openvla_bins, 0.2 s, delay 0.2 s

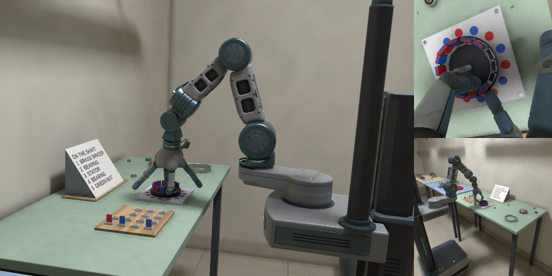R -138 173 1399, -11 90 42, 23 43 -87, 16, tips 0 -18 158, 113 0 147, 0 17 158, -114 0 147. Base. Camera 456, 5 -99 -16

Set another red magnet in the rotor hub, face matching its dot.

128 120 125 128 128 128 23 128 128 128 129 128 127 128 128 128 126 128 126 128 128 128
